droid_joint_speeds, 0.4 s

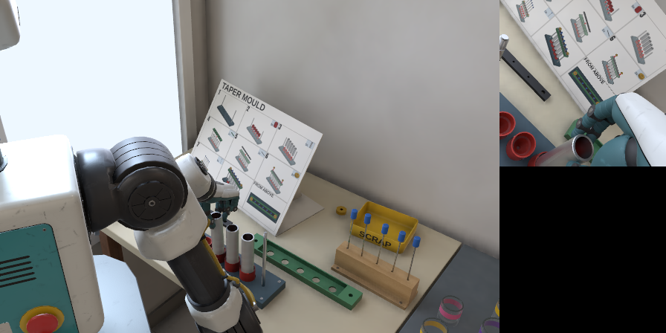R joints -7 20 118 -13 -91 53, 363 -389 922, -4 -5 -100, 64 -77 1, 21, tips 16 30 124, 25 66 126, 6 65 125, -10 43 55, -22 42 51. Torso joints 431. Base. Camera -556 -111 1729, 77 -30 -56, -36 -93 1

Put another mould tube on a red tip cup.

[-0.10, 0.05, 0.00, 0.05, 0.14, 0.12, 0.93, 0.000, 0.000, 0.000, 0.000, -0.003, -0.002, 0.000, 0.000, 0.000, 0.000, 0.000, 0.000, 0.000, 0.000, 0.000, 0.000, 0.000, 0.000, 0.000]
